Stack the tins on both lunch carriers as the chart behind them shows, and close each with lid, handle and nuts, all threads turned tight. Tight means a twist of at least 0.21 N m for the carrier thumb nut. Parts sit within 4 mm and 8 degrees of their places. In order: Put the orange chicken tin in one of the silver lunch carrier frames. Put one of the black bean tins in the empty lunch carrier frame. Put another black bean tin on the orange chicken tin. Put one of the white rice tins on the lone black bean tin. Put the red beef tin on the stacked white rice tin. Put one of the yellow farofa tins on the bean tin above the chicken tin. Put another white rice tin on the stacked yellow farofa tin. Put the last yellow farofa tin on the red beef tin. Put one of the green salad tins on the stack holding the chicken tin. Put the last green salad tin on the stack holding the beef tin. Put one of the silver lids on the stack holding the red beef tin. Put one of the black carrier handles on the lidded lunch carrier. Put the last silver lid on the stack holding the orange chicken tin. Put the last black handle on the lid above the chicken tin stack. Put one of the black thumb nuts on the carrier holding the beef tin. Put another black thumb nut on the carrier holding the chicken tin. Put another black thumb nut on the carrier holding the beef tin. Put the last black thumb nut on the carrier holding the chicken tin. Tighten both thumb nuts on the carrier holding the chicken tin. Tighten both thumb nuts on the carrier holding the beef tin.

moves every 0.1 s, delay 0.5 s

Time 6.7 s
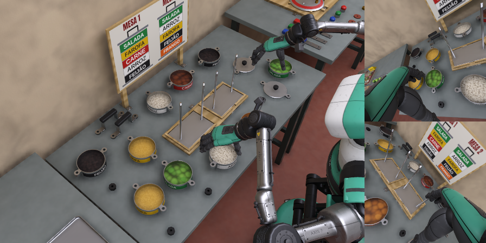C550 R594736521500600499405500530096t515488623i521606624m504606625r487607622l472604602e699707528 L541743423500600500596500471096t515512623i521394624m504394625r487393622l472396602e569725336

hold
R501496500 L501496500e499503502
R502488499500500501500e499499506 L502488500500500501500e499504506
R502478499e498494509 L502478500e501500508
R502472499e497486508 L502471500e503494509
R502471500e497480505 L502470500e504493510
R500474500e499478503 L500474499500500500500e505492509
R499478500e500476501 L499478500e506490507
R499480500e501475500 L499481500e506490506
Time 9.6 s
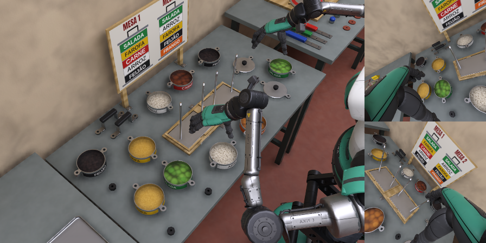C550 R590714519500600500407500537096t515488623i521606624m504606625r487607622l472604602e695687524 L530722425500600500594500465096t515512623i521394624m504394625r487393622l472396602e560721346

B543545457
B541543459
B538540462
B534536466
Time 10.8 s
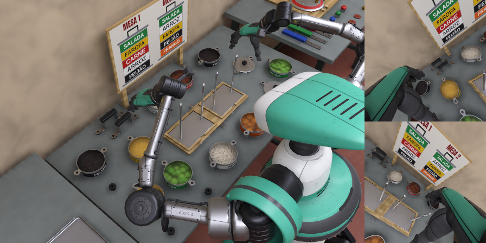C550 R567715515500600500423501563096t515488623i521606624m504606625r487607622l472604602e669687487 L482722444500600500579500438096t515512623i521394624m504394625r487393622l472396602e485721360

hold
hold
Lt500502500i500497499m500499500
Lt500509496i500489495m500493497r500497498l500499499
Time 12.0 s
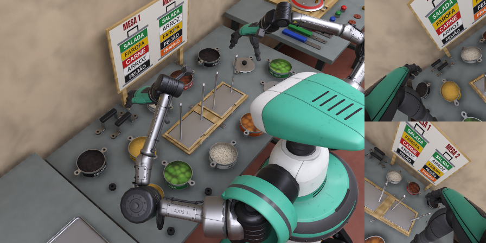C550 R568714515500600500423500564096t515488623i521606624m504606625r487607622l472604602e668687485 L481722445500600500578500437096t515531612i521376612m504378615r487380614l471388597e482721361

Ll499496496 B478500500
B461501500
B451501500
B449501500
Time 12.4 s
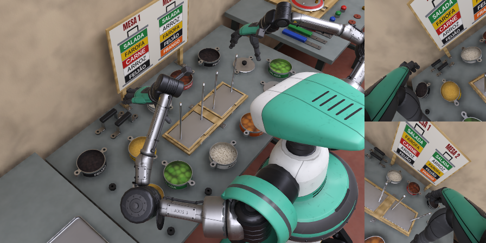C550 R568714515500600500423500564096t515488623i521606624m504606625r487607622l472604602e668687485 L481722445500600500578500437096t516536607i521370607m504370609r487370606l471379589e482721361

B457501500
B473501500
hold
hold
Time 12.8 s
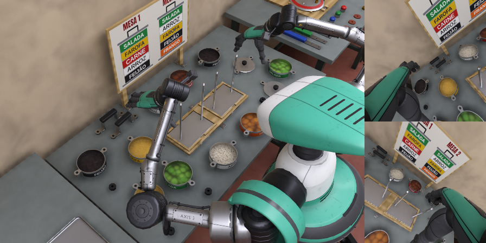C550 R574715510501600499423501564096t515488623i521606624m504606625r487607622l472604602e673687480 L488722439500600499578499437096t515536606i521370607m504370608r487369605l470376585e487721356

hold
hold
hold
hold
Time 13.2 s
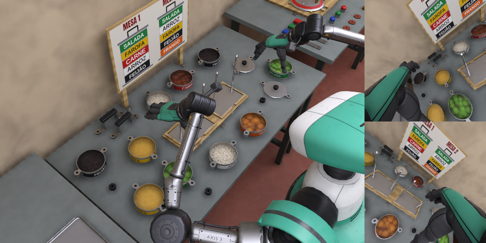C550 R588714497499600500423499564096t515488623i521606624m504606625r487607622l472604602e687687469 L502721427499600501578501437096t515536606i521370607m504370608r487369605l470376585e500721345

hold
hold
hold
hold
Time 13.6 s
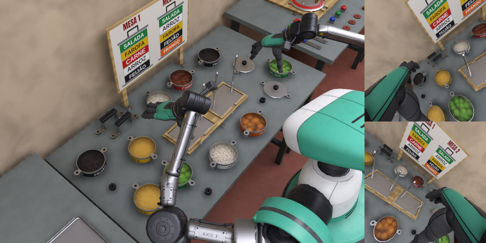C550 R586715499500600499423501564096t515488623i521606624m504606625r487607622l472604602e686687469 L499722429500600500578500437096t515536606i521370607m504370608r487369605l470376585e500721345

hold
Rt500497499i500504498m500501499
Rt500490495i500512494m500508496r500504498l500502499
Rt500482490i500517490m500512493r500512493l499507495
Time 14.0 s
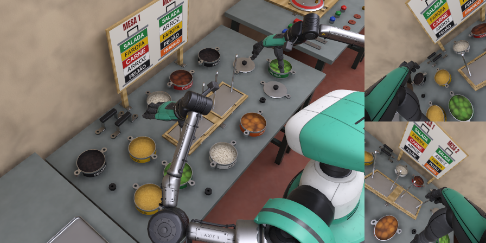C550 R586715499500600500423500564096t515488623i521606624m504606625r487607622l472604602e687687469 L500722429500600500578500437096t515536606i521370607m504370608r487369605l470376585e500721345

Rt501481487i500521485m500519487r500515490l499513490
Rt503486488m500513490r500515489l499514488
Ri500510491m500511491l498514486
Rt500497496i500504495r500509493
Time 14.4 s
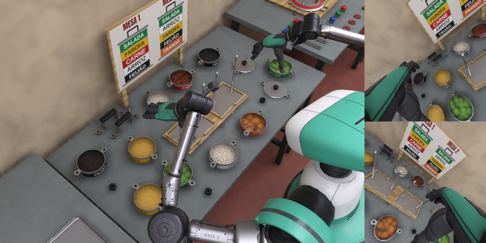C550 R587714499500600500423500564096t515486622i521606624m504607625r487607622l472604602e687687469 L500721428500600500578500437096t515536606i521370607m504370608r487369605l470376585e500721345

Rt498499499
R500501500t498502501i500494504m500497502r500498502l501498502
R500508499t498505505m500495505r500495504l501497503
R500519498500499501500m500495504
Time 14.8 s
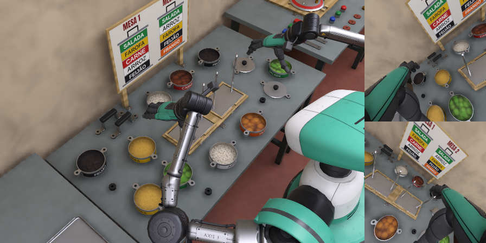C550 R586714499500600500423500564096t517465609i521627610m504626612r487624610l471618591e687687469 L500722428500600500578500437096t515536606i521370607m504370608r487369605l470376585e500721345

R499536496501498501500e507525504
R498552493502497502500t500500499i500498501e510516497
R497561492502497502500t500504501i500496502m500498501e510499491
R498563491501496502500t500501501i500501500m501500500
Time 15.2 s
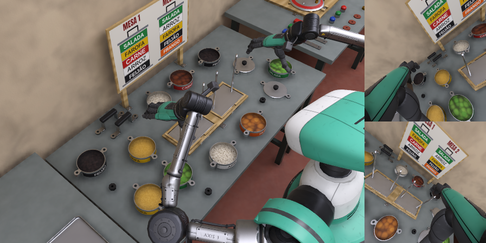C550 R586715499500600500423500564096t516465607i521627610m504628610r487628607l471621588e687687469 L500722428500600500578500437096t515536606i521370607m504370608r487369605l470376585e500721345

R498565491501496502500t500503503i500499501m500499501
R497565491501496502500t500507505i500496502m500498501
R497565492501497502500t500498500i500501500m500501500
R497564492501497502500m500501499
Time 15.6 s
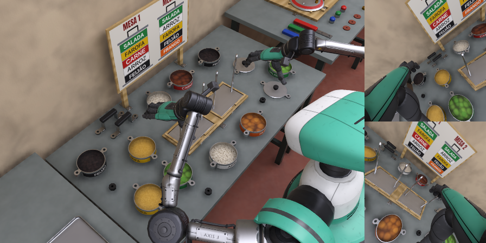C550 R585731497498600501421498562096t515468610i521623612m504624613r487625610l471618591e689694470 L500722429500600500578500437096t515536606i521370607m504370608r487369605l470376585e500721345

R498559493502497502500t500495497i500503498
R498551494502497502500
R499537496t500500499
R500524499
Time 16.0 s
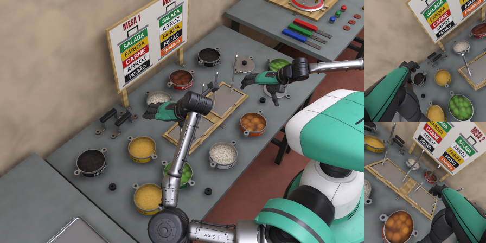C550 R584757494496600503418495557096t515474615i521620614m504623614r487625610l471618591e690693468 L500722428500600500578500437096t515536606i521370607m504370608r487369605l470376585e500720345

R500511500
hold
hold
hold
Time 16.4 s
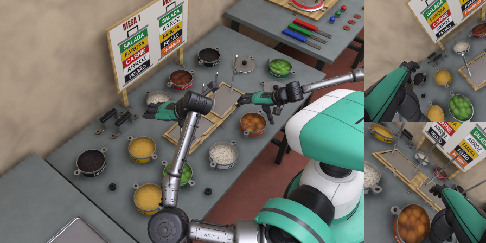C550 R583780491493600504416492554096t515469612i521624612m504624613r487625610l471618591e687701473 L500722428500600500578500437096t515536606i521370607m504370608r487369605l470376585e500720345

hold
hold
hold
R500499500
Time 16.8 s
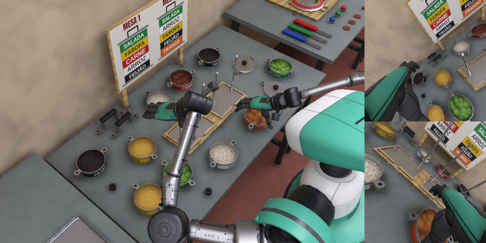C550 R583784491493600505416491554096t515469612i521624612m504624613r487625610l471618591e686705474 L500722428500600500578500437096t515536606i521370607m504370608r487369605l470376585e500720345

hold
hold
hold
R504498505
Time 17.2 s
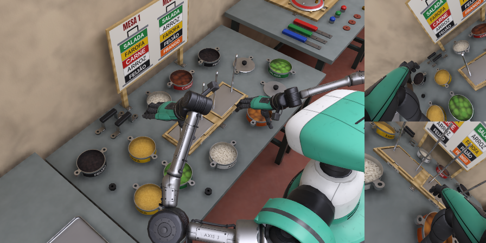C550 R583784491493600505416491554096t515469612i521624612m504624613r487625610l471618591e686705474 L500722428500600500578500437096t515536606i521370607m504370608r487369605l470376585e500720345

R508497512
R514495522
R518495528
R519495528
R516498523500501501500
R509503514
R504507506
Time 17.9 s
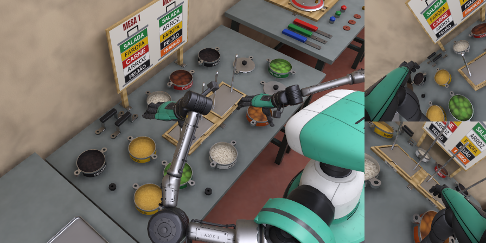C550 R585783494493600505416491554096t515469612i521624612m504624613r487625610l471618591e687703473 L500722428500600500578500437096t515536606i521370607m504370608r487369605l470376585e500720345

R500506501
hold
R500500500
hold
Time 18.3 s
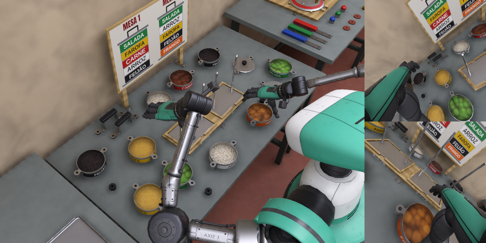C550 R592782504492600505417491554096t515469612i521624612m504624613r487625610l471618591e688695471 L500722428500600500578500437096t515536606i521370607m504370608r487369605l470376585e500720345

hold
R500506500
R500514500500500499500
R500523500
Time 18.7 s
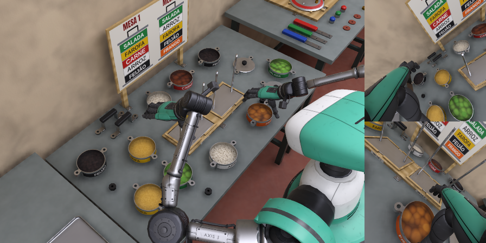C550 R592784505492600505417491555096t515469612i521624612m504624613r487625610l471619591e688696471 L500722428500600500578500437096t515536606i521370607m504370608r487369605l470376585e500720345

R500526500
R501522500
R501514500
R500506500
R500502500
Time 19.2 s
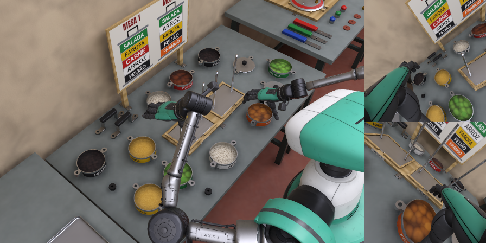C550 R592788505493600505417491554096t515469612i521624612m504624613r487625610l471619591e688698472 L500722428500600500578500437096t515536606i521370607m504370608r487369605l470376585e500720345

hold
hold
Rt500504503i500496504m500496504r500495504l501495505
hold
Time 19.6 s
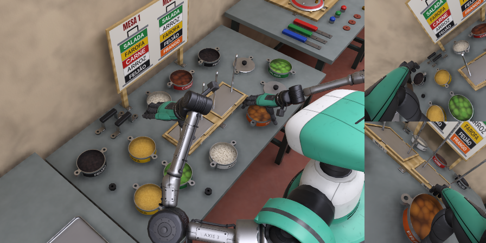C550 R593796505493600505416492554096t515469612i521624612m504624613r487625610l471619590e687704474 L500722429500600500578500437096t515536606i521370607m504370608r487369605l470376585e500720345

Rt500502502i500494504m500495504r500495504l500495505
Rt500497498i500493505m500494504r500495504l500495504
Ri500493504m500494503r500495504l500495504
Ri500494504m500495504r500494504l500496503
Ri500493504m500495503r500493504l500496503
